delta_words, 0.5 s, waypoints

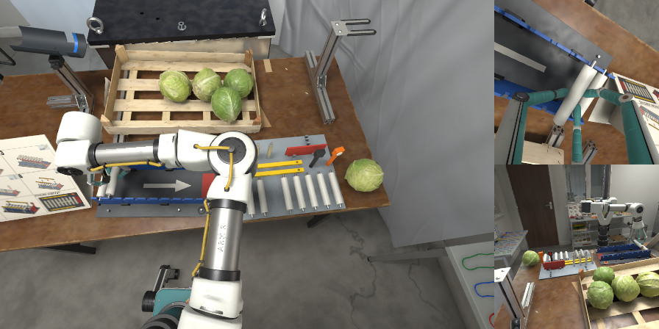R -439 764 297, -23 97 0, -97 -23 0, 27, tips 0 -23 199, 15 10 199, -15 10 199. Base. Camera 868, 3 91 41, 100 -3 0

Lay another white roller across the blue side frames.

R left 8 down 10 away 1 tipleft 1 close 15t500508498i500495499m500494499 B500500500
